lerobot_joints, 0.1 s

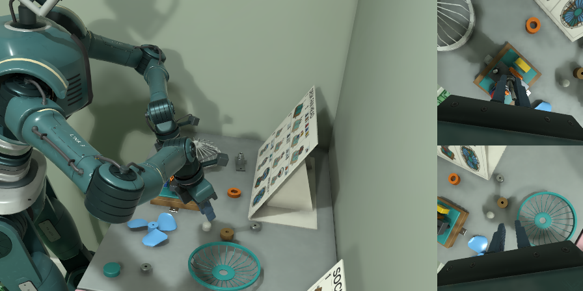R joints 75 55 -95 120 -126 62 -131, 448 -169 114, 39 18 -91, 42 -91 0, 21. L joints 68 29 -95 115 -132 89 -76, 402 79 81, 31 8 -95, 25 -97 0, 17. Torso joints 443. Base. Camera 273 -1269 882, 15 87 -46, 99 -13 8
{"right_j1.pos": 74.6, "right_j2.pos": 54.6, "right_j3.pos": -95.5, "right_j4.pos": 120.1, "right_j5.pos": -126.1, "right_j6.pos": 61.6, "right_j7.pos": -130.7, "right_grip.pos": 19, "left_j1.pos": 68.4, "left_j2.pos": 28.6, "left_j3.pos": -94.7, "left_j4.pos": 115.0, "left_j5.pos": -131.5, "left_j6.pos": 89.1, "left_j7.pos": -76.4, "left_grip.pos": 15, "t1.pos": 443.5, "forward.pos": 0.0, "left.pos": 0.0, "turn_left.pos": 0.0}

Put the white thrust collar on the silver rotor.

{"right_j1.pos": 74.6, "right_j2.pos": 54.6, "right_j3.pos": -95.5, "right_j4.pos": 120.1, "right_j5.pos": -126.1, "right_j6.pos": 61.6, "right_j7.pos": -130.7, "right_grip.pos": 19, "left_j1.pos": 68.0, "left_j2.pos": 28.5, "left_j3.pos": -95.1, "left_j4.pos": 114.6, "left_j5.pos": -132.1, "left_j6.pos": 88.5, "left_j7.pos": -76.4, "left_grip.pos": 0, "t1.pos": 443.5, "forward.pos": -0.1, "left.pos": 0.1, "turn_left.pos": 0.0}
